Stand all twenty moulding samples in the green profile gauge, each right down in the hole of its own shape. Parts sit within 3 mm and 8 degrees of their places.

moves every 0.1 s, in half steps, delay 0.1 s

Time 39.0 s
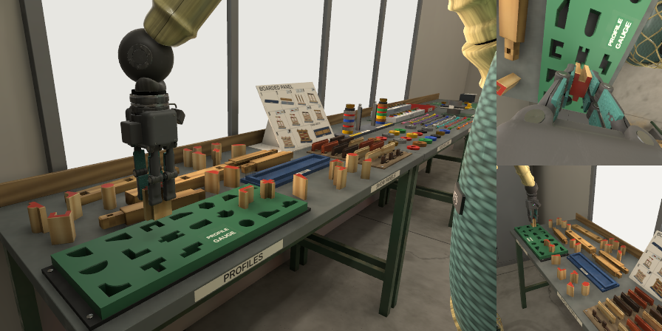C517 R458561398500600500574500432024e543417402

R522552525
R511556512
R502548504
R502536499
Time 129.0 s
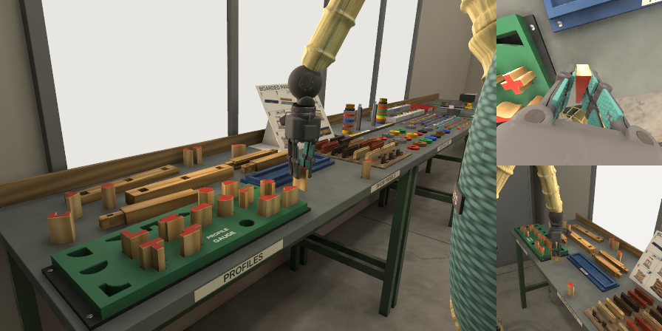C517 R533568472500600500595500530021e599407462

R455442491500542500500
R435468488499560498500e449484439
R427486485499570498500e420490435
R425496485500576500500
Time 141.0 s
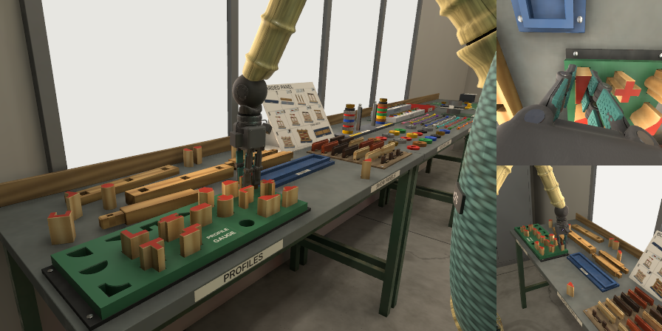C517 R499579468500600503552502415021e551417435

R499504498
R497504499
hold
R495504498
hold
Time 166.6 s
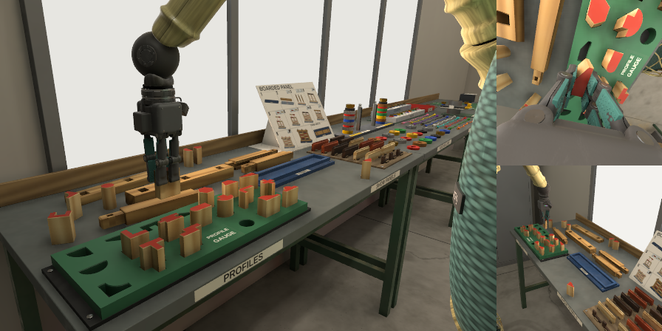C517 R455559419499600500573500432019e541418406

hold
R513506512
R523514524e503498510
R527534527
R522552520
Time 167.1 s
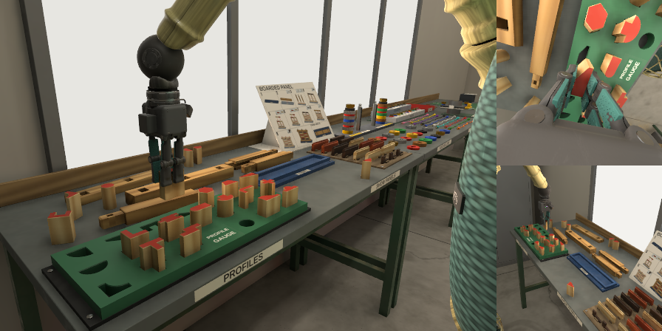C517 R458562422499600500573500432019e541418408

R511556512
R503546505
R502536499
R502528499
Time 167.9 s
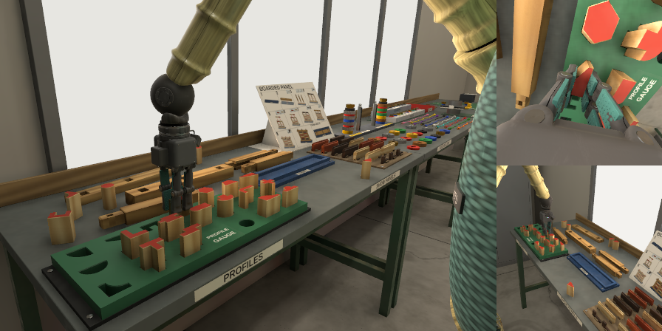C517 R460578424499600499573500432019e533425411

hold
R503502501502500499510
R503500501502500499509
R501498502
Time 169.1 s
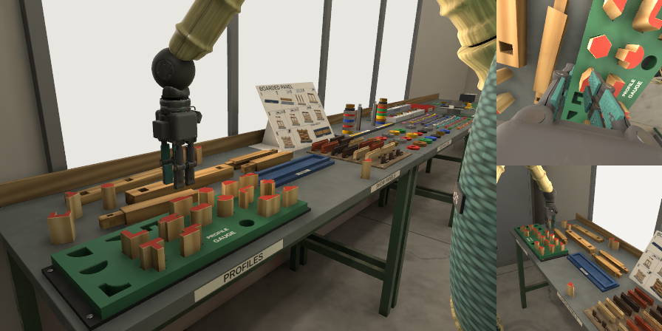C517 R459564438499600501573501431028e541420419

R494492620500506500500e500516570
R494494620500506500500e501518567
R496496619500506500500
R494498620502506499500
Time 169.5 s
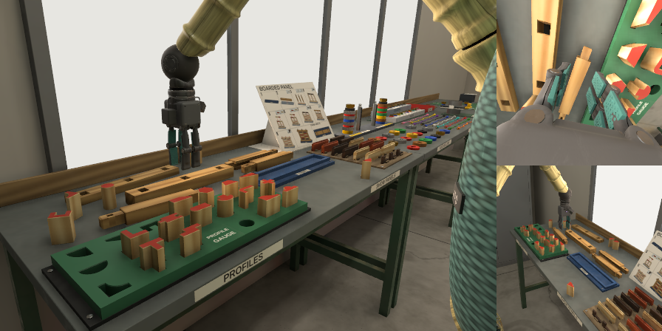C517 R458563464500600499569499428041e541424436

R495502622503506501500
R496504619501506502500
R495506617500506500500
R494508620502506499500
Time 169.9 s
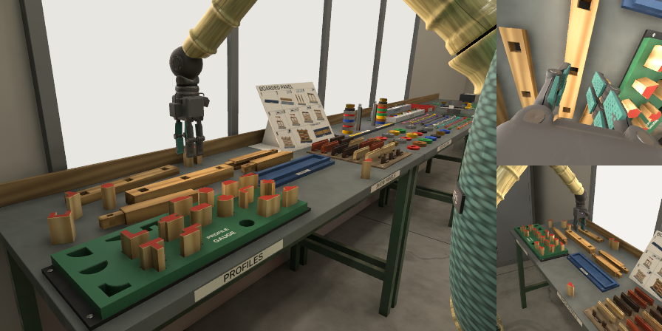C517 R457563491500600499566499425041e541432451

R494510620503506501500
R493508618501506502500e493550557
R493508618501506502500
R493512618502506499500
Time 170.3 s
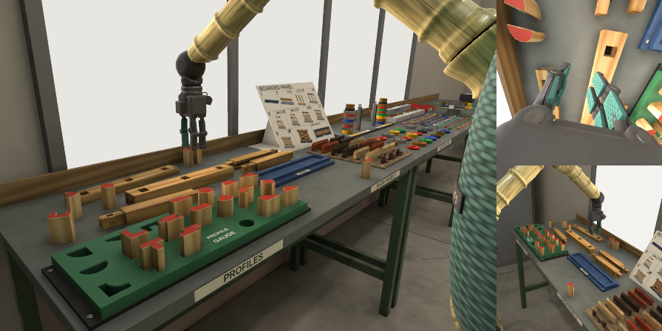C517 R455565518500600499562499422041e540443465

R494514615502506499500
R494512606
R494510590501502502500
R496508563
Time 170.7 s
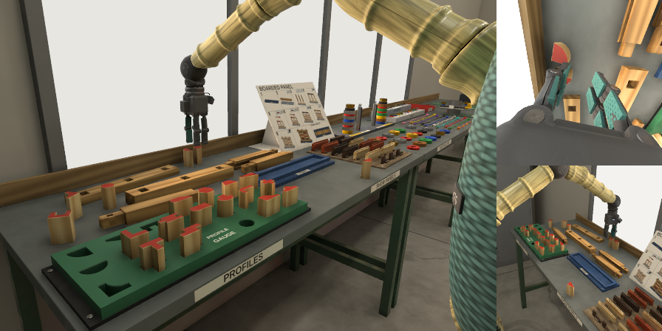C517 R454568543501600499559499420041e538458478

R498504535
R498500514503500501500
hold
hold
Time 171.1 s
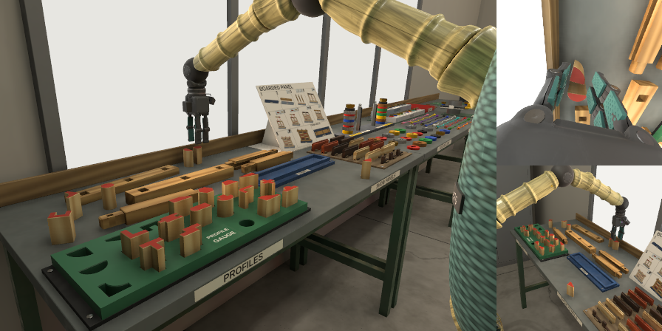C517 R454569551500600500559500419041e538462481

R499498498
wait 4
R499498498
R498498496
hold
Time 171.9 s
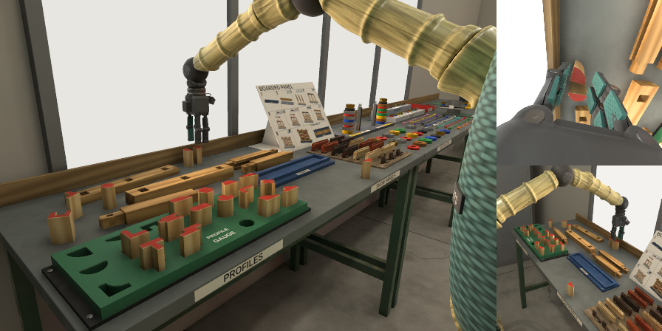C517 R453569551500600500559500419041e538462480

hold
hold
R502510499
R502526499
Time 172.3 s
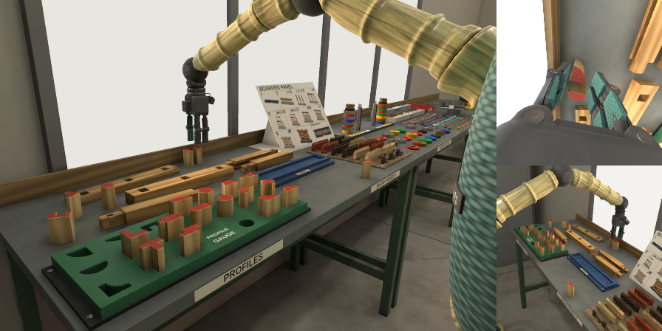C517 R453569551500600500559500419041e538462480

R502542499
R501548497
R501538497
R500522500
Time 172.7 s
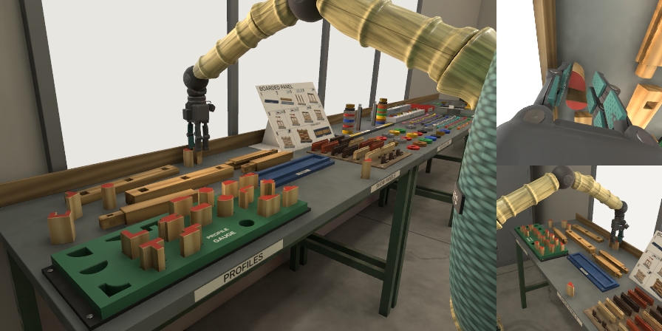C517 R454579550500600500559500419041e536466482

R502508499
hold
hold
R499500498500500500484
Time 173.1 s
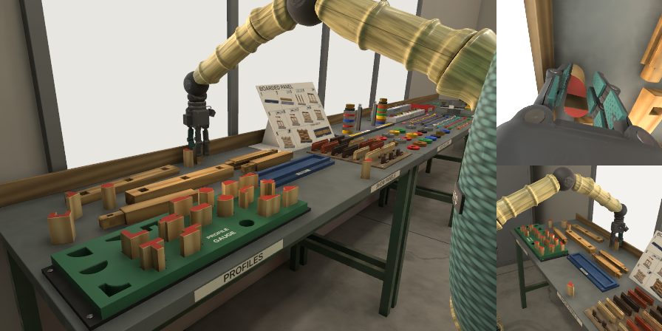C517 R454581550500600500559500419041e536467482

hold
hold
hold
R500496500
R500480500
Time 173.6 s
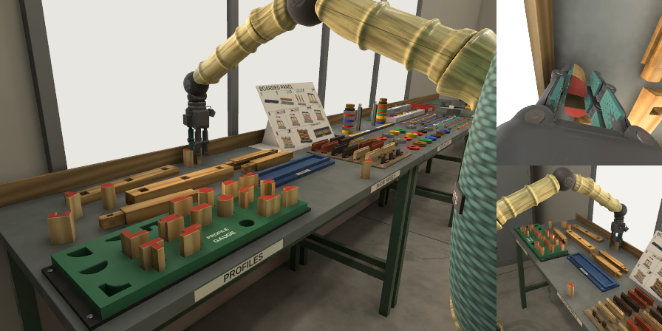C517 R454581550500600500559500419031e536467482

R501456497500500500490
R499428494
R497408486
R491418451500504500500
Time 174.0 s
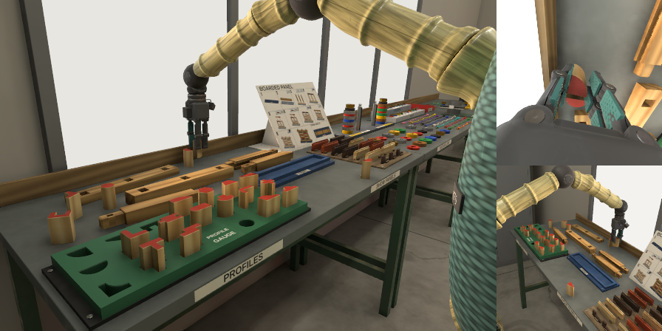C517 R453572550500600500559500419031e538462481

R481436415500508500500e496432439
R474460392499516498500
R472476379499524498500
R475490380500530500500
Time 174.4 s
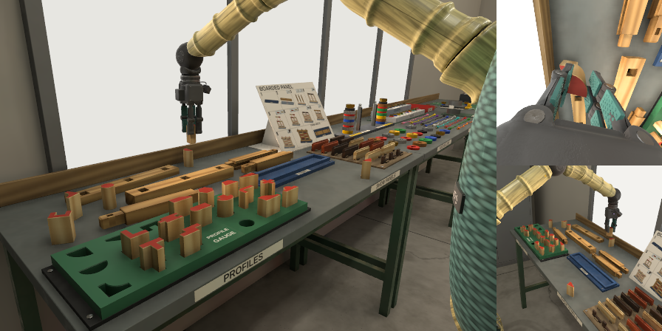C517 R450558534500600500553500415031e538448469

R473494381500534500500
R472496379499536498500
R471496378497536499500
R472496379498534501500e475478407
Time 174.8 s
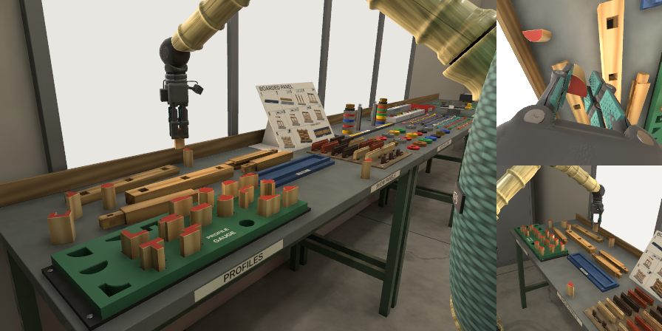C517 R443556504500600501527500404031e532438445

R472498379500534500500
R473498377500534500500
R471500378498534501500
R473502381498534501500
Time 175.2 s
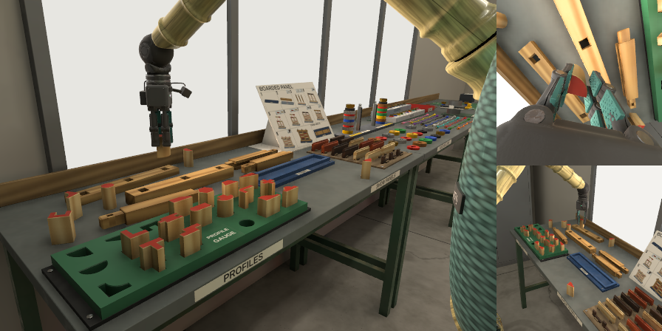C517 R437556477500600501501501400031e527435424

R473502381500536500500e487498417
R472502379500536500500e493496438
R473504377497534499500e502494468
R474506379497534499500e504494491
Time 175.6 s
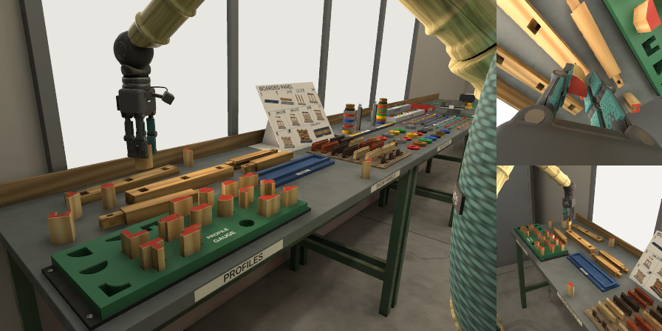C517 R431557450500600501474501403031e525434409

R473506381498536501500e503496501
R471504382498534501500e499500494
R472504379498534501500e494506488
R471506378498534501500e490512494
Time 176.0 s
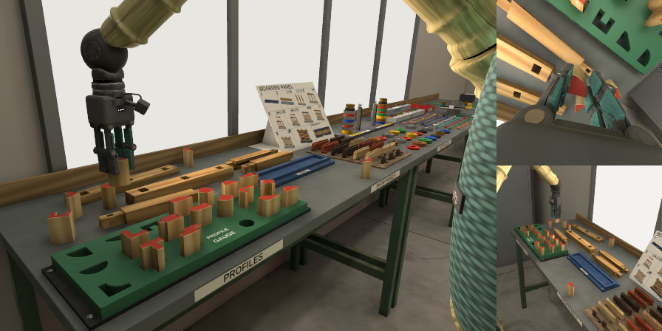C517 R425558423500600500449500414031e525434406

R471506382498530501500e487516505
R476506391500520500500e484518499
R480504407500512500500e485520497
R485504431498506501500e489516497
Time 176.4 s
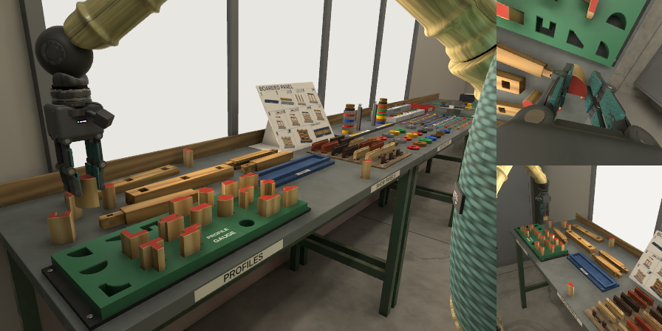C517 R420559398500600501434501425031e521438405

R491502460e493510504
R495500482e495504507
Re498502505
hold
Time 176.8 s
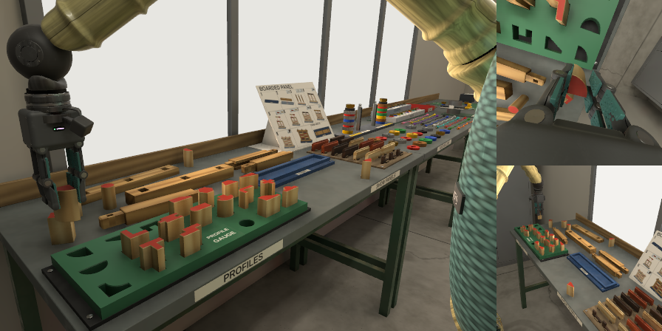C517 R418559390500600500433500426031e520440406

R502500499
R502500499500502500500
hold
hold
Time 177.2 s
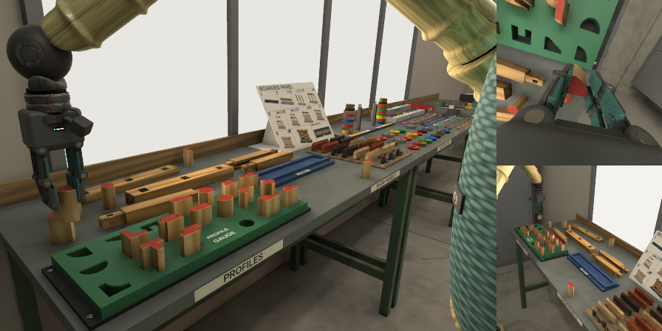C517 R418560390500600500432500427031e520440406

hold
R501498502
hold
R502500504
hold
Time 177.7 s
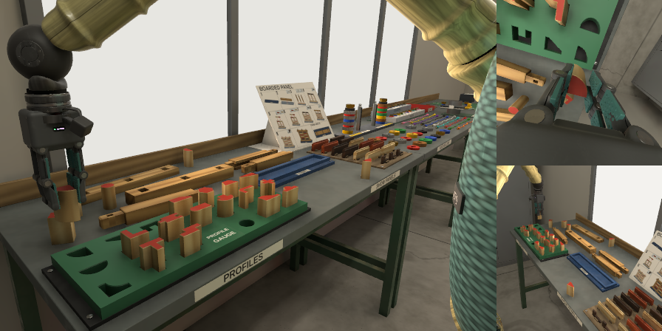C517 R418559390500600500432500427031e520439406

hold
R500498500
hold
R504500498
R512506489
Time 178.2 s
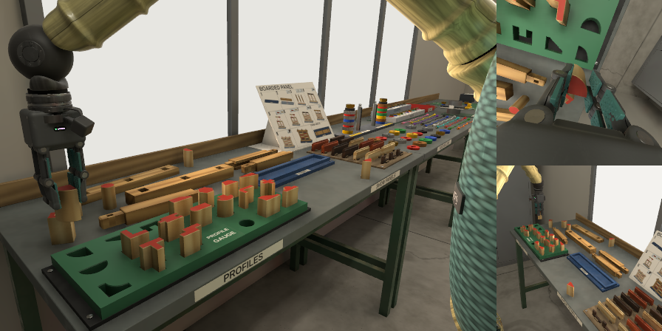C517 R418560391500600500432500427031e520439406

R523514479500498500500
R526534476e499502498
R523552479e489516517
R511556490e482522518
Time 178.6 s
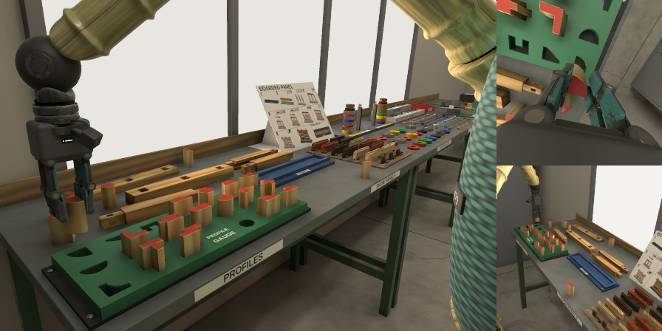C517 R423567386500600500433500426031e520440406

R503548496e482522509
R501536497
R500528500
R501524502
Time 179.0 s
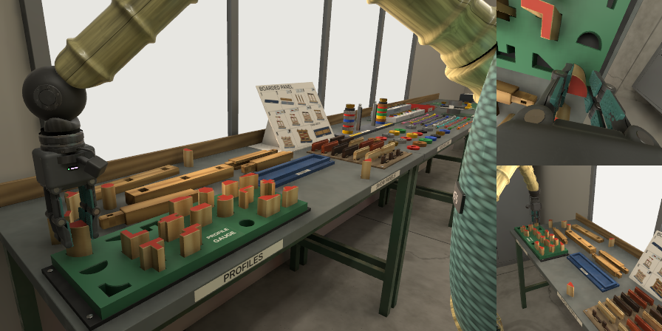C517 R424575385500600500433500426031e517443407

R501524502
hold
R501504502
hold
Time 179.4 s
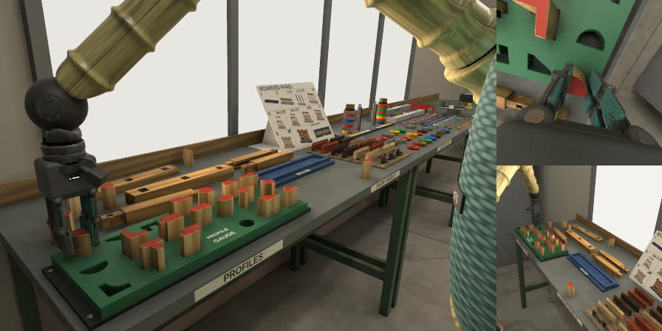C517 R423578386500600500433499426030e516446407

hold
R501502502500500500510
R501500502500500500509
R500496500
R502490499
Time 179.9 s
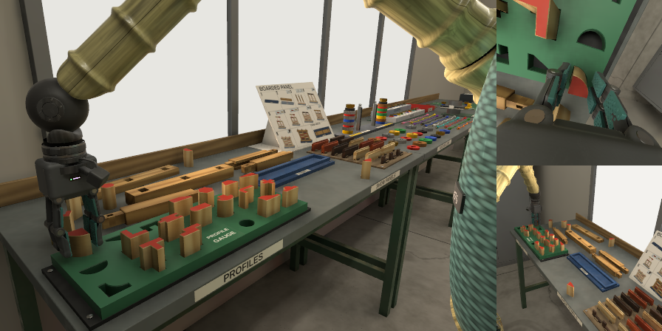C517 R424579386500600500433499426040e516445407

R502476499
R501460502
R502446521
R507442548
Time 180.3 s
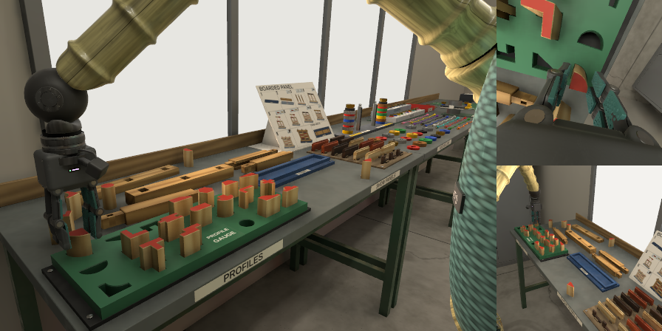C517 R424572386500600500433499426040e519441408

R512458581
R517478608499502498500e525484570
R517488622e522492579
R516492624502502499500e522494574
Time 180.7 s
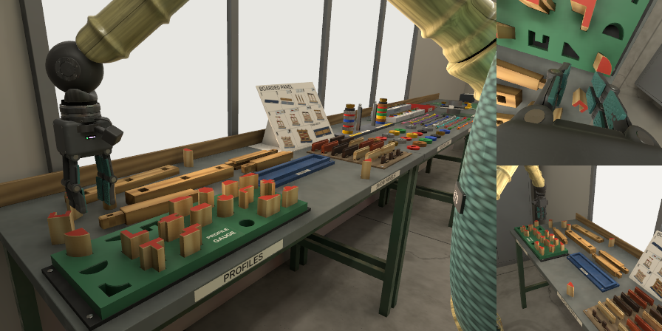C517 R426564406500600499432499427040e525437422

R517494622
R518494619500502500500
R517496622500504500500
R517498622
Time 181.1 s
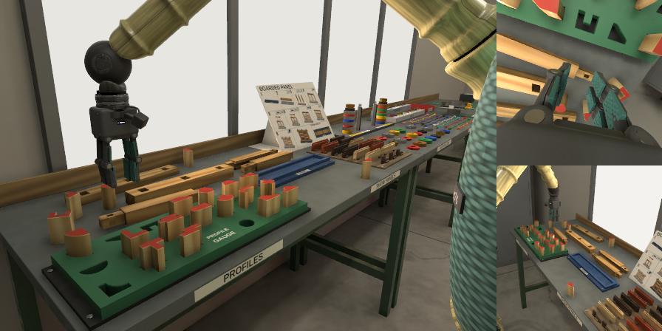C517 R430563430500600500431500427040e529436434

R516500620502502499500e521512568
R517500622502502499500
R518502623500502500500
R516504620500502500500
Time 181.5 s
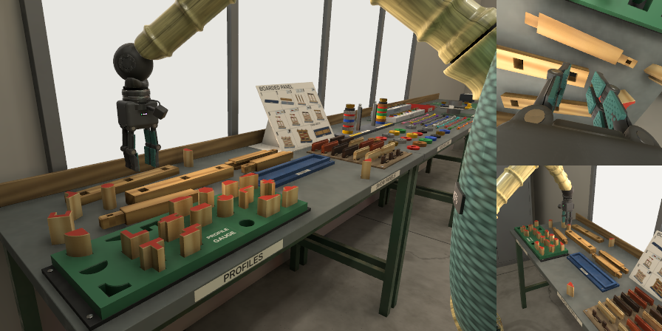C517 R434563461500600500430500429040e535439453

R516506620502504499500
R516506620e520528562
R517506622
R519508621501502502500
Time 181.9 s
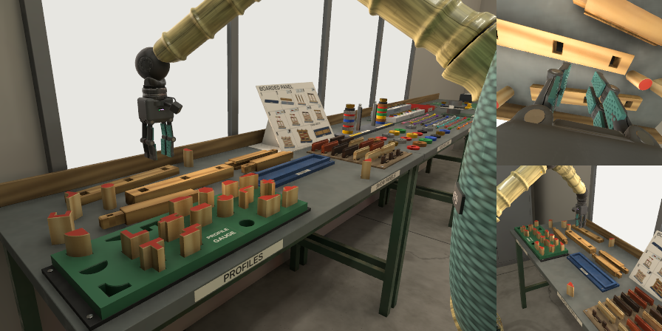C517 R437564488500600499428500430040e539446467

R516510620
R515510618502502499500
R516510620502504499500
R516510620e511550553
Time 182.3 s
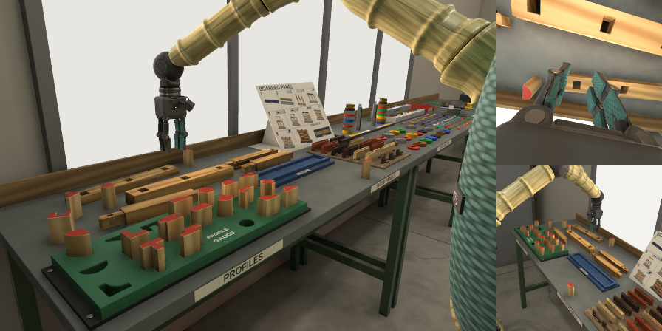C517 R441566515500600500427500432040e541455479

R517510608
R514510594
R509506565
R503502537
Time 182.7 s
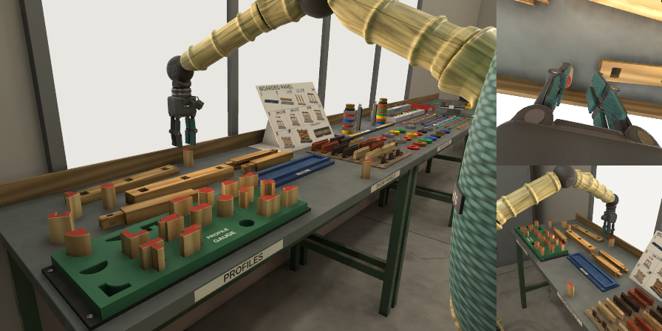C517 R444569538500600499426500432040e543465487

R501498515
hold
hold
hold
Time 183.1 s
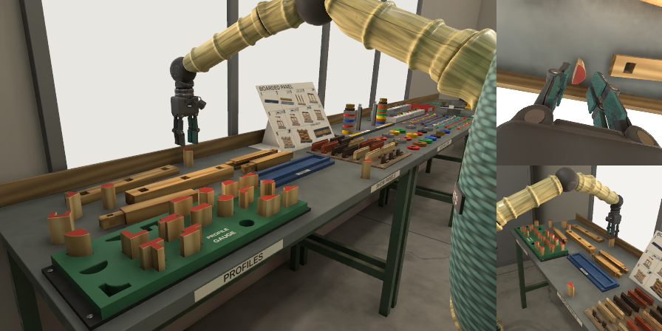C517 R445569542500600500426500432040e543466488

hold
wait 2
R498500496
hold
hold
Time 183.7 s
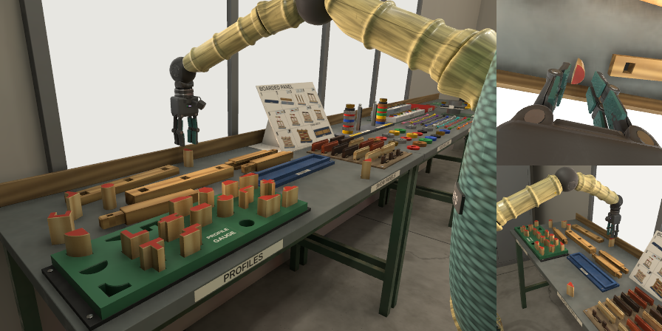C517 R444569541500600500426500432040e543466488

R501498497
hold
R500500500
R500512500
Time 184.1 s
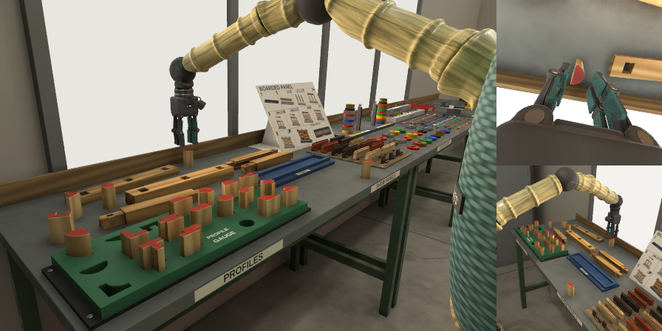C517 R444569541500600500426500432040e543466488

R502526499500502500500
R500540500
R500546500
R502538499
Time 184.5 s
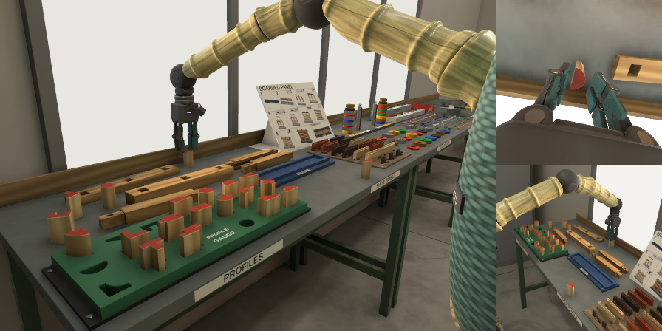C517 R444577541500600500426500433040e541470488

R502524499
R500508500
hold
hold
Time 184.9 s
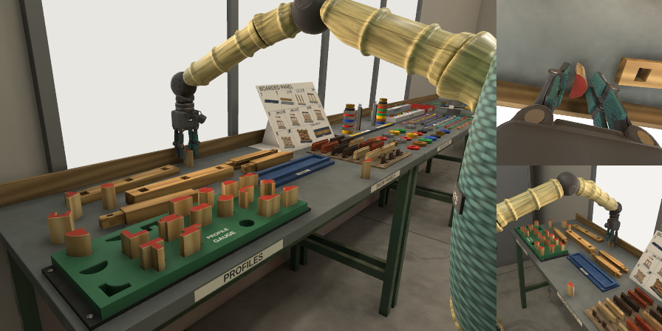C517 R445581541500600500426500433040e540471489

hold
R501498497500500500475
hold
hold
R500500500
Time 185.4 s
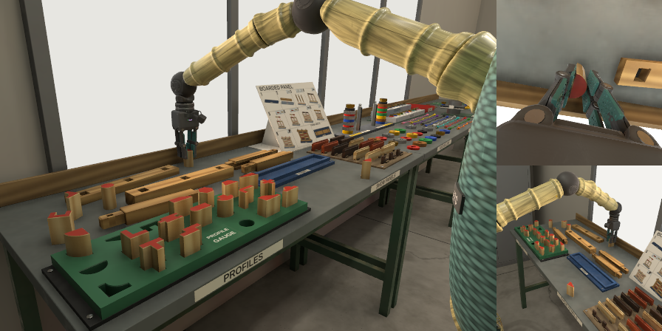C517 R445581541500600500426500433021e540471489

R500490500
R500470500
R501444497500500500490
R499418494e518462495
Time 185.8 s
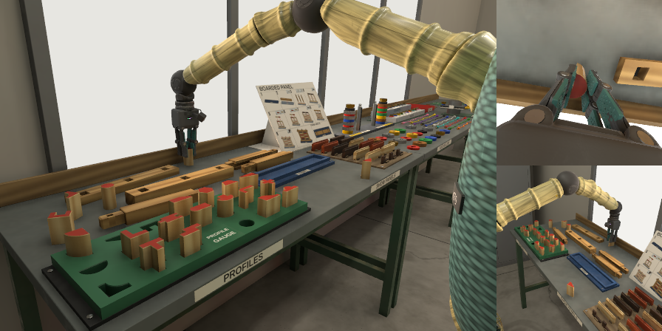C517 R445577541500600500426500433020e542468488

R498412470500498500500
R493424434500494500500
R491448403499488498500
R491468386499480498500
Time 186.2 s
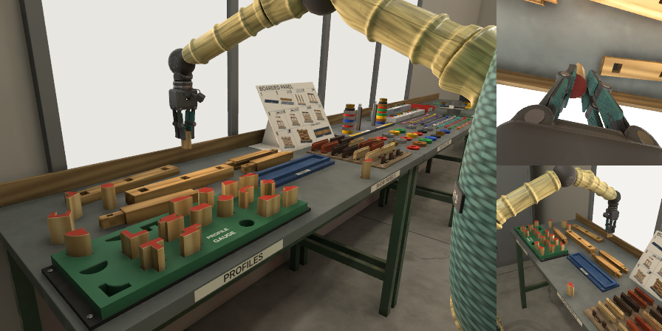C517 R444560532500600500428500430020e545455482

R490484379500472500500e507452465
R490492379500464500500e505462470
R490496379499462498500
R489496378497462499500
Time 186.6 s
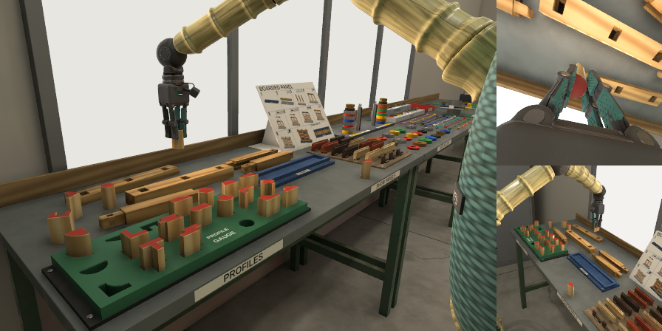C517 R442556505500600501446501416020e546445474

R487496378498460501500
R490496379500460500500
R490500379499462498500e490484471
R489500378497462499500
